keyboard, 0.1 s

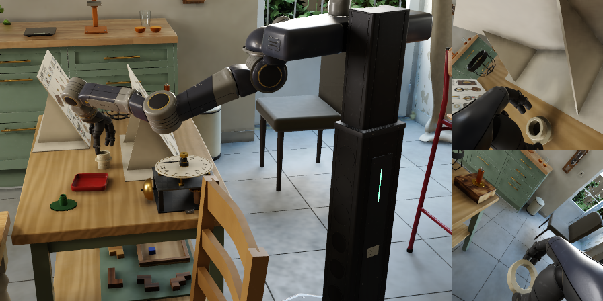R 153 574 2148, 0 100 0, -23 0 97, 53, tips 15 11 124, 24 79 125, 6 79 125, -10 42 56, -22 42 51. L -384 703 1826, 0 100 0, -29 0 -96, 60, tips 15 -10 124, 24 -84 126, 7 -84 125, -10 -40 66, -22 -39 60. Base. Camera 1576, 0 36 93, 100 -1 0

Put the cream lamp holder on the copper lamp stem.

R> x15 L> a1 f7 x6 thumb 0 -5 0 index 0 4 0 middle 0 5 0
